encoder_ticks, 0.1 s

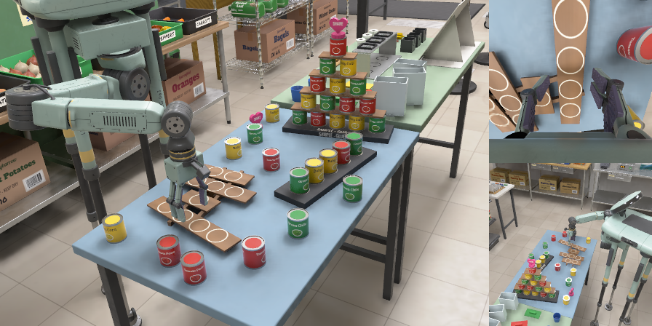R joints 63 101 -92 121 -81 83 44, 641 -19 69, 0 0 -100, 23 -97 0, 72. Torso joints 606. Base. Camera 1637 -418 769, -76 43 -48, 53 84 -8
2768,3198,1007,3422,1125,2994,2546,72,606,0,0,2048

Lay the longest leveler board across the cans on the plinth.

2764,3185,982,3424,1101,2979,2550,72,606,0,0,2048
